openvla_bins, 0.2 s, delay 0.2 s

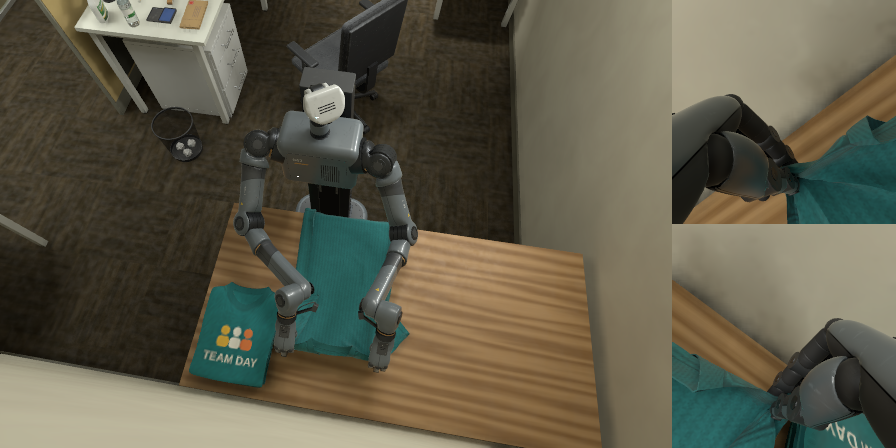R -159 427 1383, -3 53 85, -17 84 -52, 0, tips 14 41 124, 24 52 125, 6 56 127, -13 48 121. L 129 473 1365, -3 53 85, 18 -83 53, 0, tips 16 -41 125, 24 -55 126, 6 -52 127, -13 -48 121. Base. Camera 1557, 0 -41 -91

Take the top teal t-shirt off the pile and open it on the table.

128 128 128 128 128 128 1 128 128 128 128 128 128 128 128 128 128 128 128 128 128 128 128 128 128 0 128 128 128 128 128 128 128 128 128 128 128 128 134 128 128
